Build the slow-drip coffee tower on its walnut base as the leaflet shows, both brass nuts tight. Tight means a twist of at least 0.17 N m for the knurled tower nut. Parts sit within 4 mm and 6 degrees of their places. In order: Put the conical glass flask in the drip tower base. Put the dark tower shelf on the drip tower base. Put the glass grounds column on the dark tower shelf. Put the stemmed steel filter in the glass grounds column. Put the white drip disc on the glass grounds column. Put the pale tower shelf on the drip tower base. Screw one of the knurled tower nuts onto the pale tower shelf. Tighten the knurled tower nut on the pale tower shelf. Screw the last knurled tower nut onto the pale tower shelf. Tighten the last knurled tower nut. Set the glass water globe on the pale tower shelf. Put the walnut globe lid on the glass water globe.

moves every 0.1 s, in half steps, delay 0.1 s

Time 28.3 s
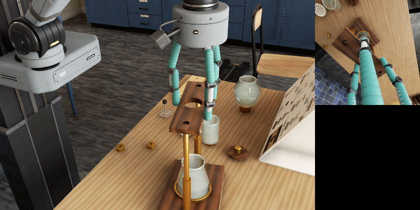C531 R519589401500600500597500474080e467511428

R500514500
R500512500
hold
hold
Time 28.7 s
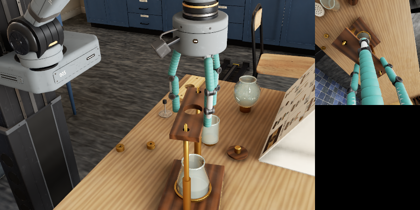C531 R519593401500600500597500474080e467512427

hold
R500512500
R500526500
R500542500e501516493
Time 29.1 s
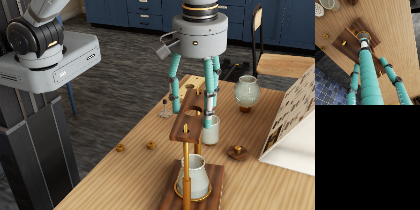C531 R519594401501600500597499474080e467512427

R500552500e501522490
R500556500
R500558500
R502560501
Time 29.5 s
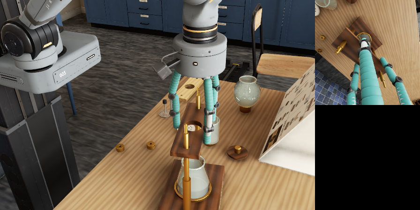C531 R519605401500600500596500474080e468516425

R502558501
R500552500
R500546500
R500532500
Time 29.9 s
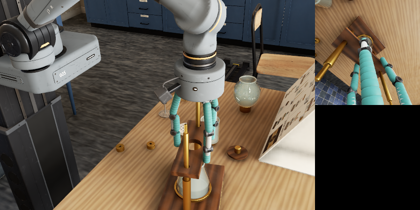C531 R519617401500600500596500474080e470521424

R500518500
hold
R500502500
hold
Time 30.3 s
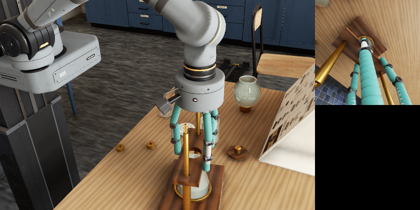C531 R519622401500600500596499474080e471523423

hold
R500502500500500500520
hold
hold
hold
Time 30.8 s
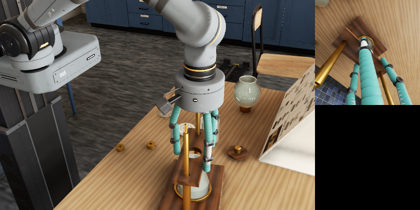C531 R519622401500600500596500474087e471523423

hold
hold
hold
hold
R500488500
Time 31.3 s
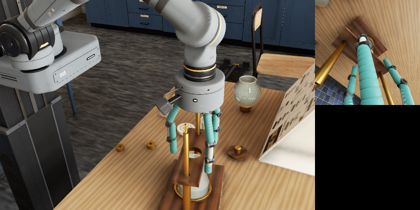C531 R519622401500600500596500474101e471523423

R502474501
R503458508498506496500
R506450521494514492500
R506456539490520487500
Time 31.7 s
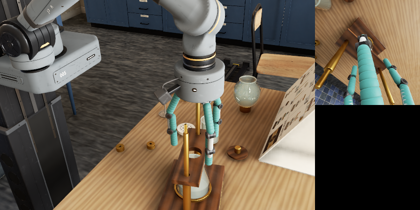C531 R520616402503600499595497470101e469520425

R507464556492526482500
R504472566493528481500
R497478568496528480489
R484480565497526479500
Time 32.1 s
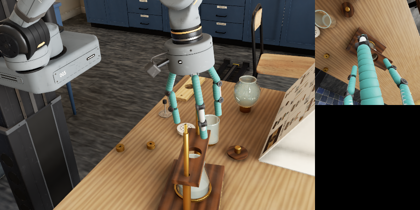C531 R521608414515598490587483453101e460511434

R471480562498526480500
R466488561503526479500
R471498562505526478500
R485514561510526479500
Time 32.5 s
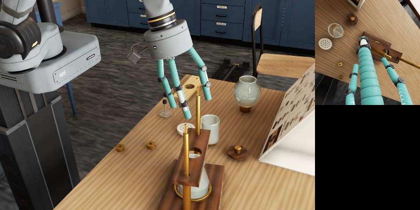C531 R515605428528595485572469438090e447503443

R500528561514526480500e480510523
R515540560517526486500
R526546559519526490500
R537552558519528493500
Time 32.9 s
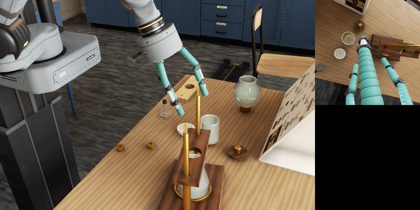C531 R516612441538592488554467422090e443505448

R543556555519530493500
R542554549518528494500
R540550542515526495500
R531542529511518496500
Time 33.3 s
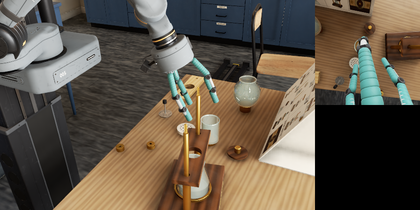C531 R524623452539592492534477409090e452514453

R520528514504510498500
R510514503501504498500
R503504500
hold
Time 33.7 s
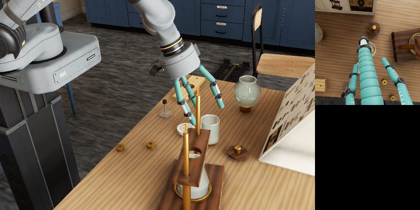C531 R528629455540591492528480406090e457520456

hold
R507510498
R512522495
R519536493
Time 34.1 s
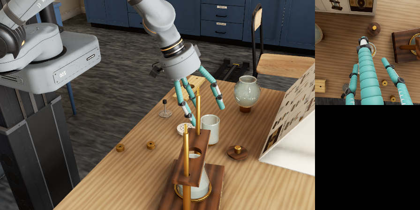C531 R529630455540591492528480406090e458521456

R521544494
R515536497
R510522498
R504510498
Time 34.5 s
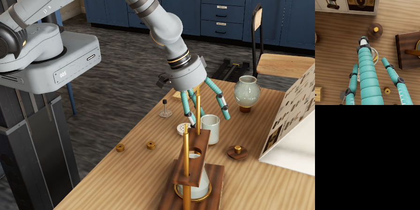C531 R533638454540591492528480406090e463527455

hold
hold
R500500500500500500460
hold
hold
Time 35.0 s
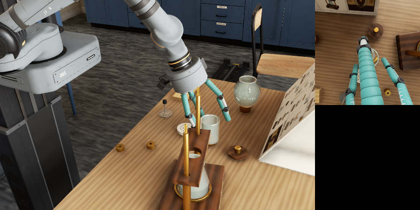C531 R533639454540591492528479406090e463529455

hold
hold
hold
hold
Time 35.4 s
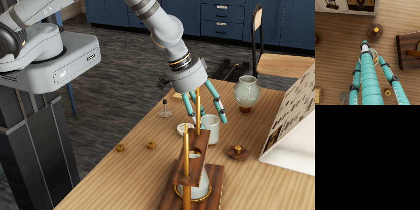C531 R533639454540591492528480406061e463529455

hold
hold
hold
hold
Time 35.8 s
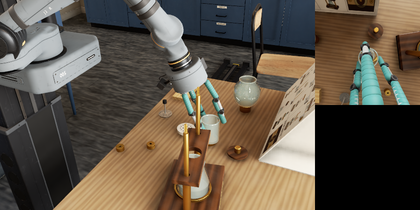C531 R533639454540591492528480406060e463529455

hold
R500488500
R498472499
R492452493
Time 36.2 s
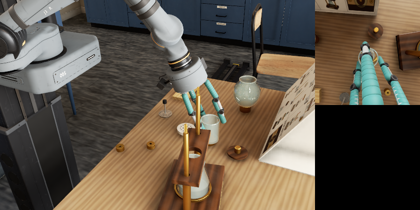C531 R533638454540591492528480406060e463528455

R482438487
R466428476500502500500
R449424464
R439426458502502501500
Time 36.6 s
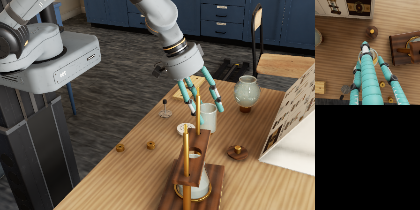C531 R529625451540591492527479406060e457518453

R434432454502504501500e426446476
R432438450e422454478
R431442446499502502500
R433444440499502502500
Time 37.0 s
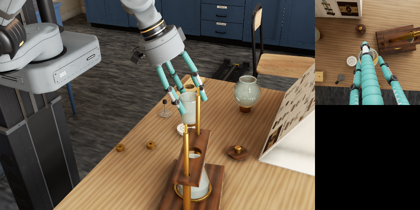C531 R516610441540591491525480405060e441505448

R442450432500504503500
R461456419
R483466412
R516478408500504500500
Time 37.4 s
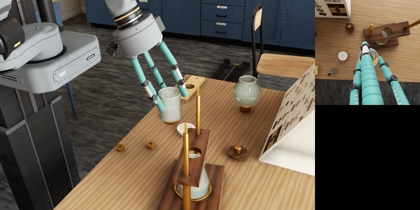C531 R503599427540591491524480405060e427498443

R541490409
R555504418
R557512430497502500500
R541516456
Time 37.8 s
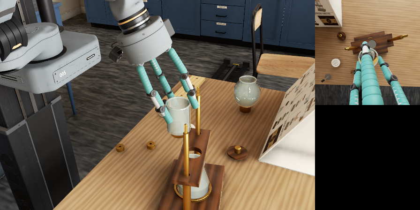C531 R510597408539592491523481405060e433502434

R522518477497502497500
R507512492
hold
hold
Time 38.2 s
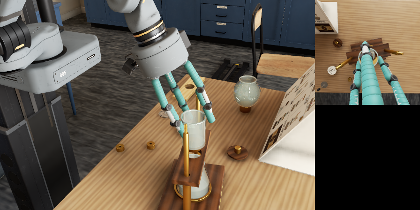C531 R516600401539591490522480404060e440505430

hold
R500508500
R500516500498500499500
R500518500
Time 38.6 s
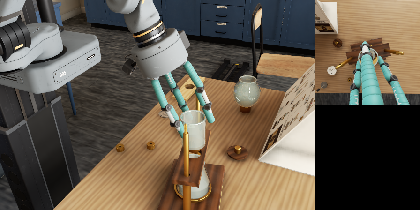C531 R516601401539591490522480405060e440506430

R500514500
R500512500
R500510500
hold
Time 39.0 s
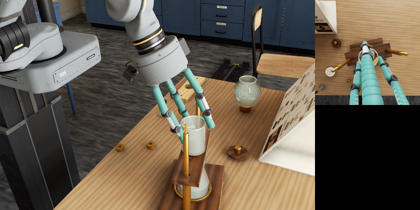C531 R516605401540591489522479405060e441507430

hold
R500500500
hold
hold
R499504502
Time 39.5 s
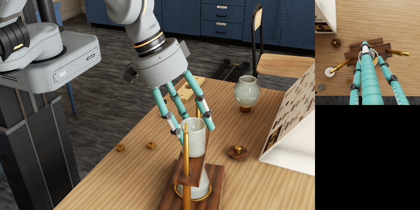C531 R516606401540591489522479405060e441507430

R499510502
R500512500e503514497
R500510500
R500506500
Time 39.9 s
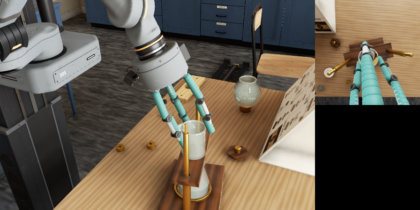C531 R516608401540591489522479405060e441508430

hold
hold
R500504500500500500514
R500504500500500500500
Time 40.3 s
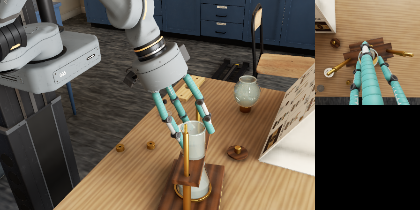C531 R516608401540591489522479405060e441509429

hold
hold
hold
hold
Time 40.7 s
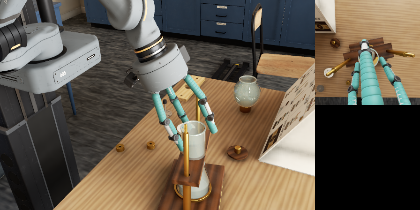C531 R516608401540591489522479405074e442509429

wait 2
R496486502
R493470502
R489458504
R481452510499500502500
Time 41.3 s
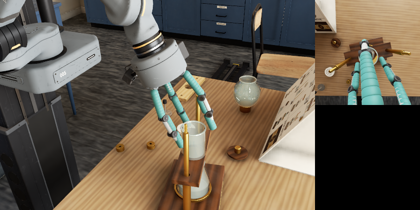C531 R515605402540591489522479405074e440507430

R462452528495500503500
R447456549492502506500
R440472573491502508500
R447492589491500508500
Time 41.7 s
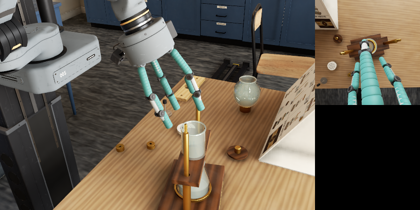C531 R508595408538591486521476405074e431501436

R464514598492498509500
R478530602496496507463
R490542604502496504500
R497548605507496501500
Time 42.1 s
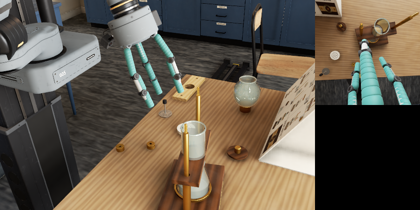C531 R499597428534592481524472407074e425497446

R502552605510494498500
R505552602513494498500e527520533
R505554602516494503500e535524533
R505552602516494509500e549520529
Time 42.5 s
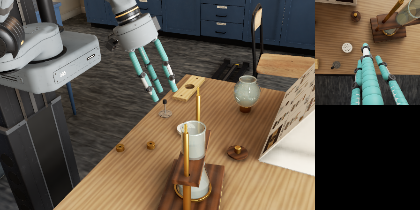C531 R500607450535593487527476407045e430500453

R507554603515492516500
R506556600516494524500
R503552600512496529500
R502550602507496529500
